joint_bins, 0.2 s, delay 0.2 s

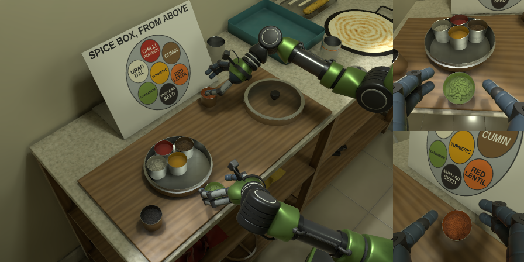R joints 5 22 79 54 -81 40, 743 -145 103, 76 24 -60, 39 -91 13, 62, tips 0 -40 146, 12 39 146, -12 39 147. L joints 13 -8 115 53 -89 44, 544 190 86, 75 -17 -64, -32 -94 -12, 74, tips 0 46 146, 12 -45 147, -12 -45 147. Torso joints 649. Camera 304 726 990, 32 -57 -76, -87 -48 -1

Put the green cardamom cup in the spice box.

128 128 128 128 128 128 125 128 128 128 128 128 128 128 128 128 128 128 126 128 129 127 155 128 128 128 128 128 128 128 128 128 128
